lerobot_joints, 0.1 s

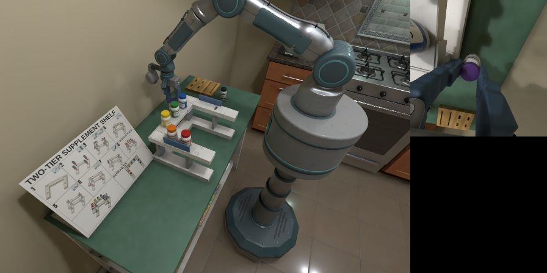R joints -5 63 76 0 40 93, 688 56 142, 1 0 -100, 100 4 1, 34. Torso joints 434. Base. Camera 124 814 844, 29 -63 -72, -89 -45 4
{"j1.pos": -4.9, "j2.pos": 62.8, "j3.pos": 76.4, "j4.pos": -0.2, "j5.pos": 40.3, "j6.pos": 92.7, "grip.pos": 38, "t1.pos": 434.3, "forward.pos": 0.0, "left.pos": 0.0, "turn_left.pos": 0.0}

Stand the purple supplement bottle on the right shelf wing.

{"j1.pos": -4.8, "j2.pos": 57.2, "j3.pos": 78.1, "j4.pos": -0.2, "j5.pos": 44.5, "j6.pos": 92.6, "grip.pos": 27, "t1.pos": 434.3, "forward.pos": 0.0, "left.pos": -0.2, "turn_left.pos": 0.0}
